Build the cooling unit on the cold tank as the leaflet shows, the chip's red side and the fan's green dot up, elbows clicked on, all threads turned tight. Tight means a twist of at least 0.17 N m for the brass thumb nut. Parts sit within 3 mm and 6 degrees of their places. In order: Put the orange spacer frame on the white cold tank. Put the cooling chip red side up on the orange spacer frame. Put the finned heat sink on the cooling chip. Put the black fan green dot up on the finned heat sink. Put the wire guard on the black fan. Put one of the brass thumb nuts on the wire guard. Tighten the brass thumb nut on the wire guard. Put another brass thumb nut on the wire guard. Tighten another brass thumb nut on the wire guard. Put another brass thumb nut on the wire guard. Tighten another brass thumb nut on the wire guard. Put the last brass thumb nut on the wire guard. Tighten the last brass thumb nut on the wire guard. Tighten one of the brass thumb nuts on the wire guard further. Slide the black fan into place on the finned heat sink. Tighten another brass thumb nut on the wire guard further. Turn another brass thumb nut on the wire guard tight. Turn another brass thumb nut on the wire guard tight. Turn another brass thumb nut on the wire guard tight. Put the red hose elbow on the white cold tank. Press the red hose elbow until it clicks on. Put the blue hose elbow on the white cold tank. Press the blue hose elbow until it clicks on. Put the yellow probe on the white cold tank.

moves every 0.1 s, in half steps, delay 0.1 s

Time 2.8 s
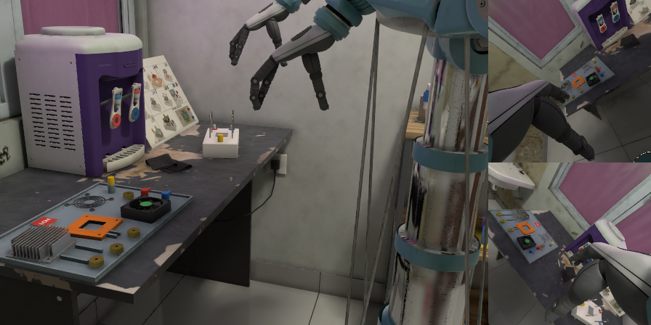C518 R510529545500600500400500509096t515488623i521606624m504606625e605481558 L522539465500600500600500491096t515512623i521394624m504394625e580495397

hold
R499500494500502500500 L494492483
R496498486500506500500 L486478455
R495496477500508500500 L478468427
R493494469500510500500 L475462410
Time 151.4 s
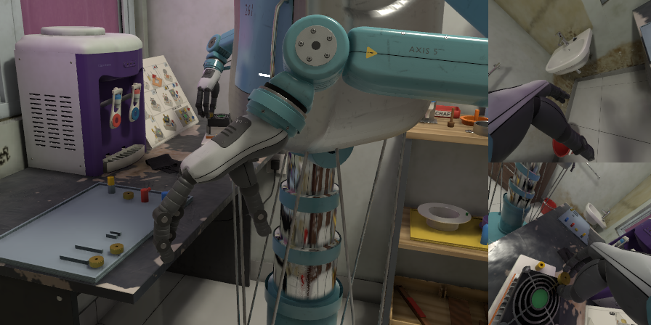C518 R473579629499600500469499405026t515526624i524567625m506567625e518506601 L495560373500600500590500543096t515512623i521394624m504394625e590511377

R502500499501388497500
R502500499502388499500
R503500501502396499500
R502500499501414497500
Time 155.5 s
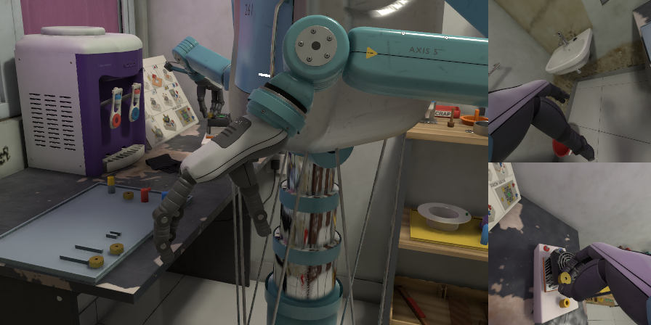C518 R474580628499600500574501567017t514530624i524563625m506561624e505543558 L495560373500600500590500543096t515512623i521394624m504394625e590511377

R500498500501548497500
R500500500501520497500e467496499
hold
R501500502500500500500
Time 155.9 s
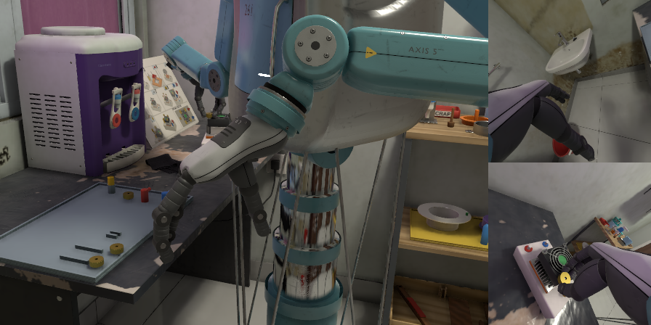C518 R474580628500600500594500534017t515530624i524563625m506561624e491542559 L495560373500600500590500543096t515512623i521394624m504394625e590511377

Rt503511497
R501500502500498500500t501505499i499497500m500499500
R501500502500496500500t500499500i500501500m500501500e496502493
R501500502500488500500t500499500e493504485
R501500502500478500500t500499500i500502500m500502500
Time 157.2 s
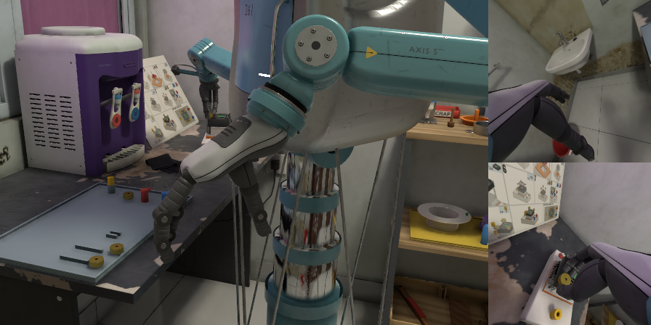C518 R474579629501600501512499599024t516526624i524566625m506564624e525539555 L495560373500600500590500543096t515512623i521394624m504394625e590511377

R500502500497388502500
R498500501498386501500i500501500m500502500e577394579
R498498501499398503500t500500501
R501498502499416503500m500503501
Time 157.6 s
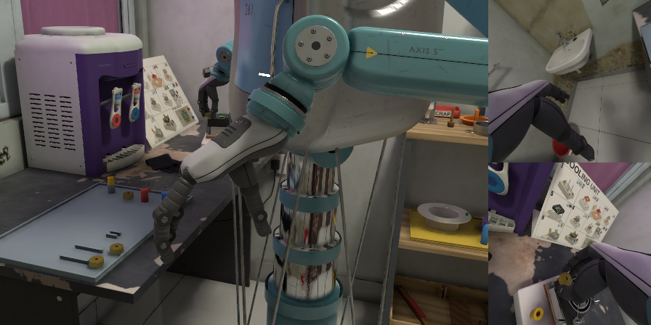C518 R474580629501600500435501576024t515526624i524566625m506565624e548519569 L495560373500600500590500543096t515512623i521394624m504394625e590511377

R502498503498428501500e500408580
R502500503497432499500e484450554
R499500503498430501500e473506524
R497500502499428503500e463546504
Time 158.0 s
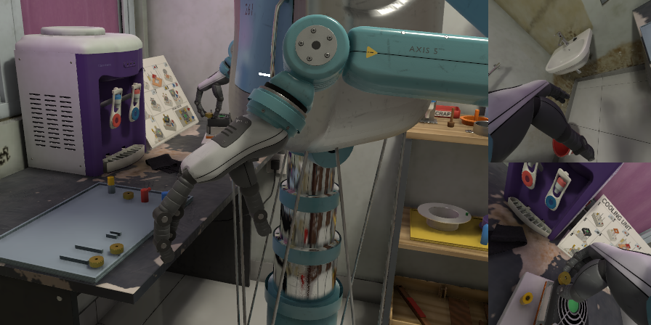C518 R474580629501600500404501529026t515526624i524567625m506567625e549502585 L495560373500600500590500543096t515512623i521394624m504394625e590511377

R496498500501420502500e449554508
R496500498500406500500
R497500499500394500500
R498498501500388500500
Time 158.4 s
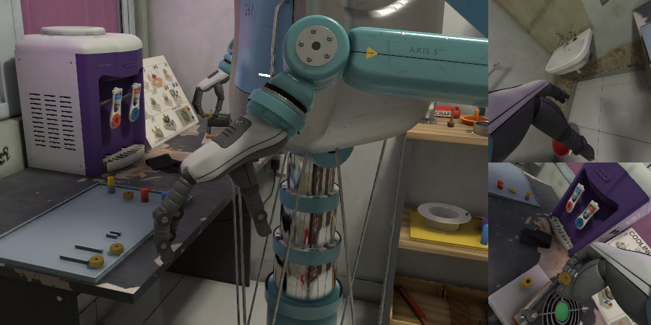C518 R474580629500600500405500470026t515526625i524567625m506567625e539510588 L495560373500600500590500543096t515512623i521394624m504394625e590512377

R499500498500386500500
R499500498501386497500
R500500500502388496500
R500500500502388499500
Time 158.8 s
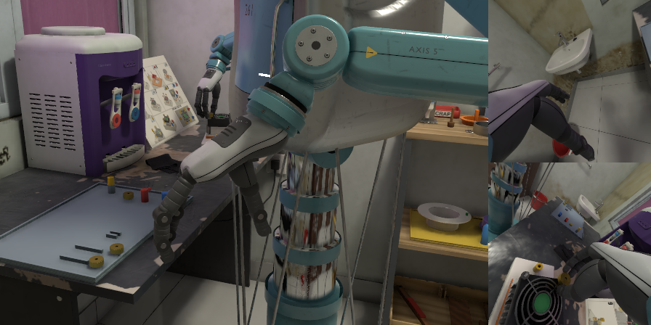C518 R473579629499600500458499409026t515526625i524567625m506567625e519506601 L495560373500600500590500543096t515512623i521394624m504394625e590511377

R502500499502388499500
R500500500502388499500
R502500499501394497500
R502500499499412498500
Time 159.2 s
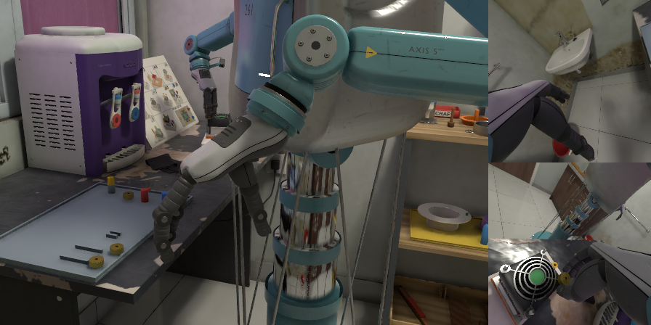C518 R473579628499600500538500408026t515526625i524567625m506567625e505502605 L495560373500600500590500543096t515512623i521394624m504394625e590511377

R502500499500438500500
R500500500500470500500
hold
R499500498500500500500
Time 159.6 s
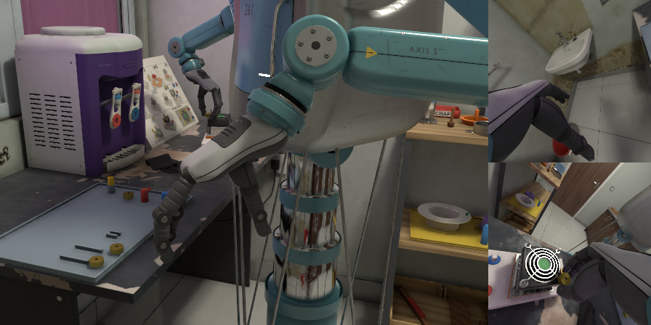C518 R473579628500600500576500435026t515526625i524567625m506567625e502499607 L495560373500600500590500543096t515512623i521394624m504394625e590511377

hold
R500500500
Rt500505500i500496500m500495500
R497500499500502500500t500506500i500495500
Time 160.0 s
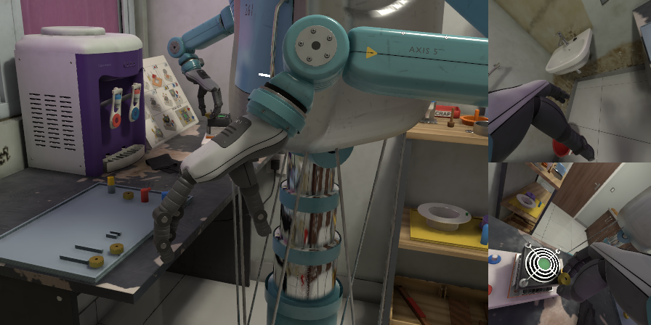C518 R473579628500600500576500435026t515526625i524567625m506567625e502499607 L495560373500600500590500543096t515512623i521394624m504394625e590511377

R497500499500506500500i500495500m500495500
R499500498500510500500t500502500i500499500m500499500
R500500500500518500500t500506498i499497499m500498499
R500500500500536500500t501511496i499495498m500496497e502502499
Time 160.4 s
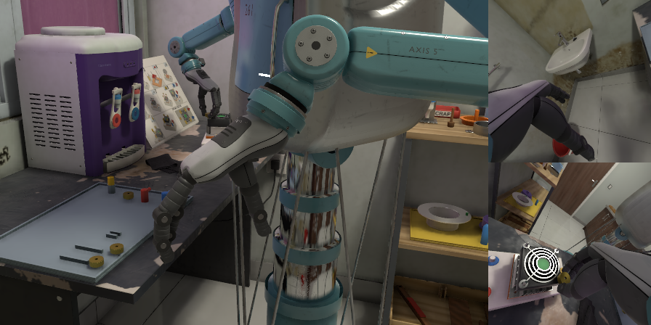C518 R473579628500600500573500431019t515529625i524564626m506563626e502500607 L495560373500600500590500543096t515512623i521394624m504394625e590511377

R500500500500556500500t501513496i498494498m500495498
R498500501500578500500t502514496i499493498m500494498
R500500500500596500500t501509498i499495499m500496499
R500500500500604500500t501510498i499494499
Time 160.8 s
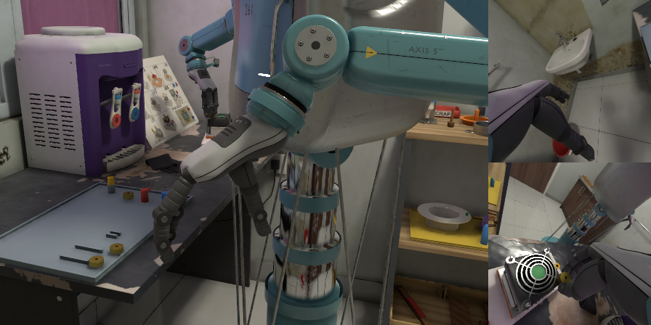C518 R473579628500600500533500406017t515531624i524564625m507562625e503502606 L495560373500600500590500543096t515512623i521394624m504394625e590511377

R500500500500606500500
R500500500500606500500t502512497
R500500500501606502500t502514496e590516468
R500502500501606502500t502515496i499494498m499496499
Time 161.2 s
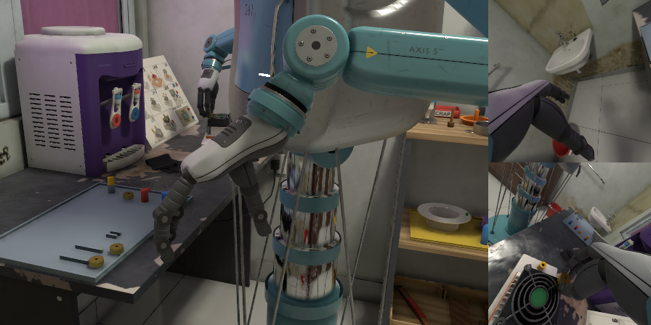C518 R473579629501600500457500410017t515530625i524563625m507561625e516506601 L495560373500600500590500543096t515512623i521394624m504394625e590511377

R500502500500606500500
R500500500500606500500t503514496
R500502500500606500500m500496498e575534420
R500502500501608502500
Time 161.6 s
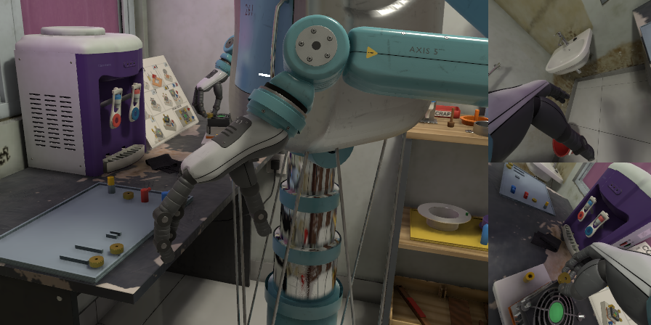C518 R473579629501600500406501467017t514530624i524563625m506561625e536509591 L495560373500600500590500543096t515512623i521394624m504394625e590511377

R500500500501606502500e553526425
R501500497500600500500
R499502498500598500500e510548425
R499502498500600500500
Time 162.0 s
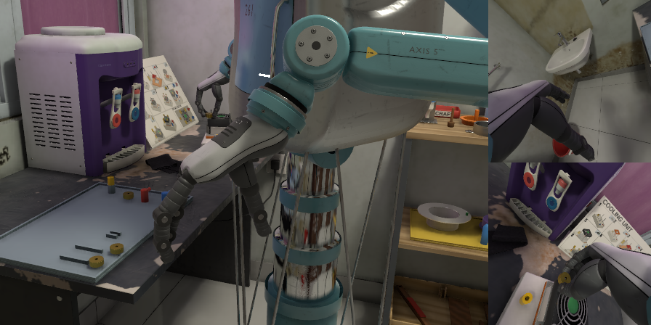C518 R474579629501600500409501541017t515530624i524563625m506561625e547516575 L495560373500600500590500543096t515512623i521394624m504394625e590512377

R499502498500602500500e472562435
R499502498500606500500e468542468
R500500500500608500500e456540485
R500500500500608500500
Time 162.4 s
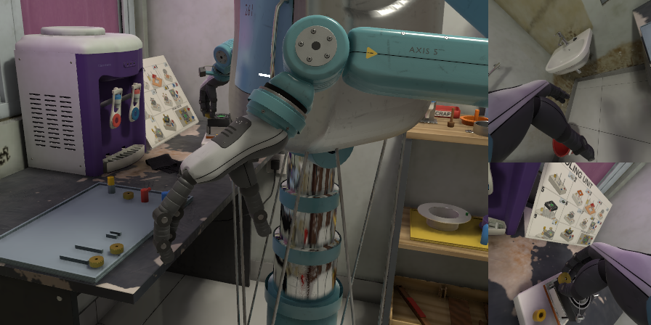C518 R474579629500600500462500593017t514530624i524563625m506562625e543527562 L495560373500600500590500543096t515512623i521394624m504394625e590512377

R498500501502608499500e397562479
R498500501501608497500
R500500500499608498500
R500500500499608498500
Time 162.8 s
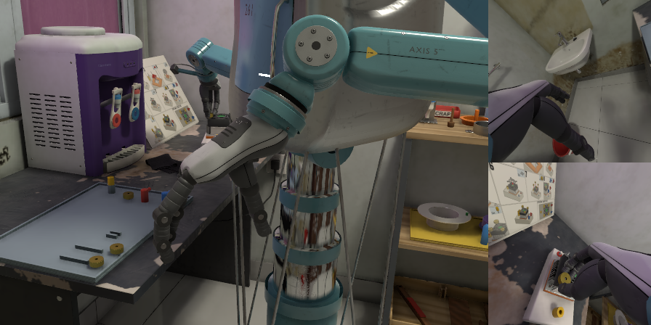C518 R474579628499600500539500592017t514530624i524563625m506562625e524539558 L495560373500600500590500543096t515512623i521394624m504394625e590511377

R498500501498606497500
R498500501498590497500
R500498500499570498500e404496508
R500498500499540498500t505514496m500496499
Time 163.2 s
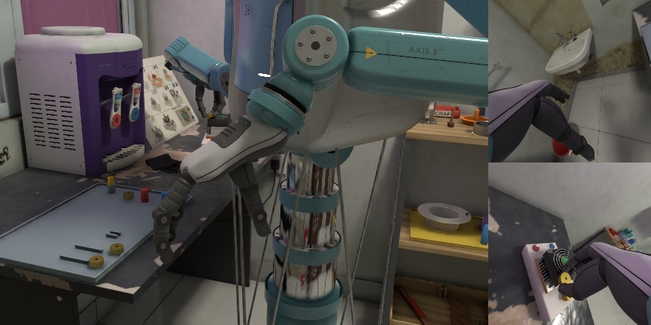C518 R474580628499600501589500545017t514530624i524563625m506562625e499542560 L495560373500600500590500543096t515512623i521394624m504394625e590511377

hold
Rt504510498i499496499m500498500
Rt504512497i498495498m500497499
Rt503509498i499496499m500498499
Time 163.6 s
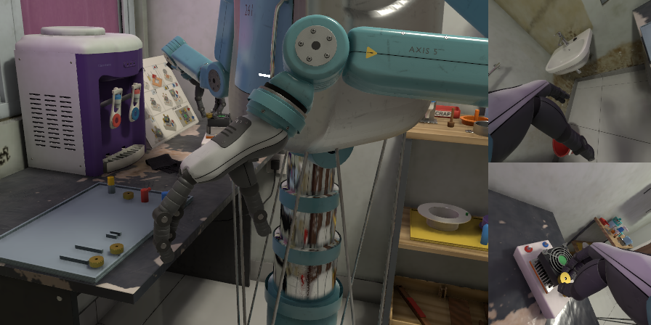C518 R474579628500600500594500534017t515530625i524563625m506562625e491542559 L495560373500600500590500543096t515512623i521394624m504394625e590511377

Rt501503499i500498499m500499499e491500496
Rt500499500i501500500m500501500
R500500500500496500500t500499500i500501500e489500490
R500500500500494500500t500499500i500502500m500502500e493502488
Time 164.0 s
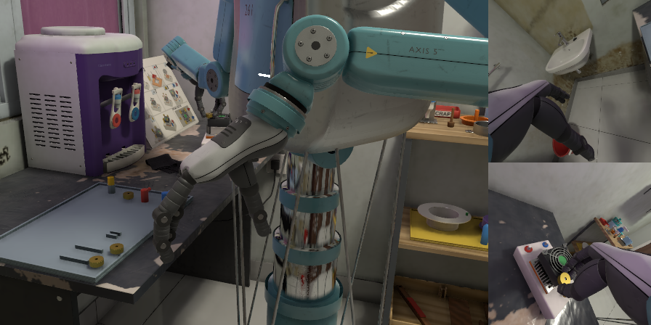C518 R474579628500600500594500535020t515528625i525563625m506562625e490542559 L495560373500600500590500543096t515512623i521394624m504394625e590511377

R500502500500486500500t500498500i500503500m500503500e504504488
R502502499500474500500i500503500m500503500
R502500499500452500500t500498500i500502500
R500500500498430501500m500502500
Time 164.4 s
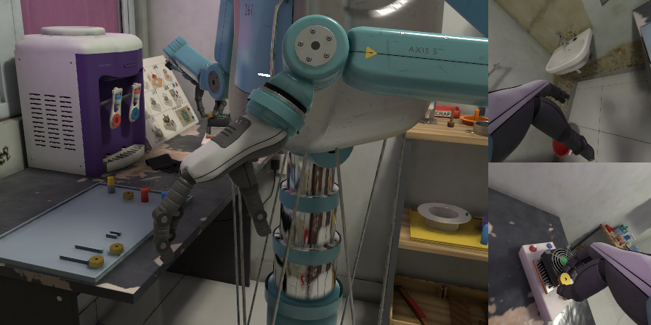C518 R474580628500600501587500549025t515526625i524567625m506565625e491543556 L495560373500600500590500543096t515512623i521394624m504394625e590511377

R501500502500410500500e606502486
R501500502500400500500t501500500e628490494
R502502499498398501500m500501500
R501500502500400500500t500501500e635454525
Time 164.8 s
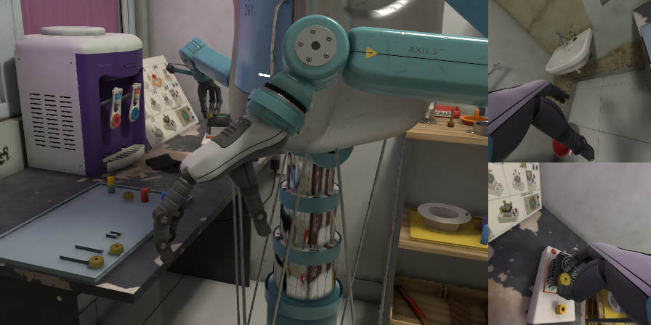C518 R474579628500600500538500592026t515526625i524567625m506567625e512543553 L495560373500600500590500543096t515512623i521394624m504394625e590511377

R499500503501400502500i499500500e641430549
R500500500498400501500
R500500500497398502500
R498500501497398502500
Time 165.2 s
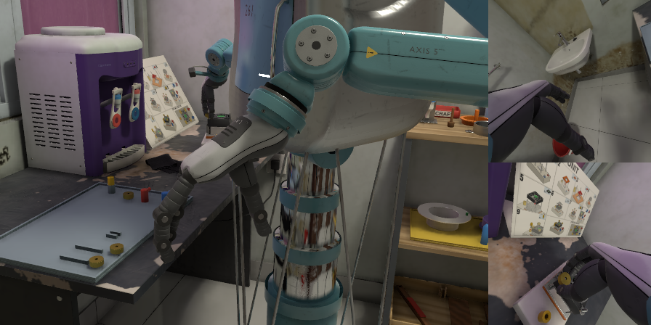C518 R474580628501600500465500594026t515526625i524567625m506567625e539531561 L495560373500600500590500543096t515512623i521394624m504394625e590512377

R499500503498406501500e554396580
R501500502499416503500
R499500503499424503500e506402586
R500500504498428501500e489426570
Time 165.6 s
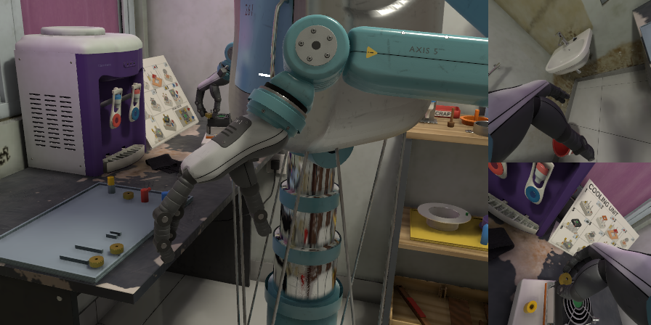C518 R474580628500600500414500552026t515526625i523567625m506567625e551510577 L495560373500600500590500543096t515512623i521394624m504394625e590511377

R500500504499430498500e476482538
R499500503500428500500e468536508
R494498499498416501500e449564501
R496498498498402501500e427556519
